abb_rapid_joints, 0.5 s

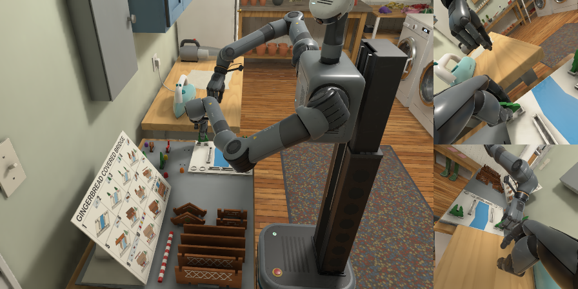R joints 35 107 -46 121 129 -44 -53, 475 -319 939, 0 0 -100, 42 91 0, 9, tips 17 28 123, 25 64 125, 6 44 75, -13 40 67. L joints 56 18 -61 88 69 -60 -23, 528 -153 849, 2 0 -100, 1 100 0, 3, tips 17 -38 123, 24 -57 124, 6 -57 124, -14 -43 56. Torso joints 642. Base. Camera 347 1065 1638, 8 -82 -56, -100 -9 -1
T_ROB_R: MoveAbsJ [35.1,106.5,-46.1,121.5,128.9,-44.4,-53.0], vmax, fine, tool0;
T_ROB_R: g_MoveTo 9.1;
T_ROB_R: Set_thumb [16.9,28.3,123.4];
T_ROB_R: Set_index [25.0,63.8,124.6];
T_ROB_R: Set_middle [5.6,44.0,75.1];
T_ROB_R: Set_ring [-13.1,40.0,67.1];
T_ROB_L: MoveAbsJ [55.9,18.5,-60.8,87.6,69.2,-60.3,-22.5], vmax, fine, tool0;
T_ROB_L: g_MoveTo 2.5;
T_ROB_L: Set_thumb [17.3,-38.0,123.3];
T_ROB_L: Set_index [24.4,-57.3,124.4];
T_ROB_L: Set_middle [5.6,-56.6,124.1];
T_ROB_L: Set_ring [-13.5,-42.5,56.1];
Set_torso [642.4];
Set_base [0.0,0.0,0.0];

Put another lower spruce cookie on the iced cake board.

T_ROB_R: MoveAbsJ [35.1,106.5,-46.1,121.5,128.8,-44.4,-52.9], vmax, fine, tool0;
T_ROB_R: g_MoveTo 9.3;
T_ROB_R: Set_thumb [17.0,28.0,123.4];
T_ROB_R: Set_index [24.9,63.2,124.7];
T_ROB_R: Set_middle [5.6,44.4,74.6];
T_ROB_R: Set_ring [-13.1,40.1,67.3];
T_ROB_L: MoveAbsJ [56.9,17.3,-61.0,84.3,71.6,-61.4,-26.6], vmax, fine, tool0;
T_ROB_L: g_MoveTo 0.0;
T_ROB_L: Set_thumb [17.9,-48.7,119.8];
T_ROB_L: Set_index [24.5,-51.6,122.4];
T_ROB_L: Set_middle [5.6,-51.7,122.5];
T_ROB_L: Set_ring [-13.4,-42.6,56.1];
